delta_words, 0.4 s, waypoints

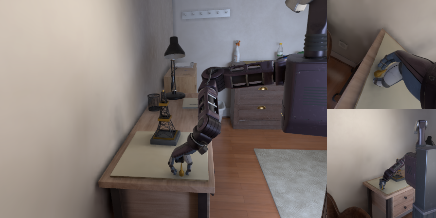R 38 505 777, 0 100 0, -95 0 30, 32, tips 13 17 105, 20 61 105, 5 62 105, -8 34 55, -18 33 50. Base. Camera 529, -2 32 95, 100 5 0

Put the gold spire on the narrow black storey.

R right 0 tipaway 0 close 11t500505500i500495500m500495500r500500501l501500500
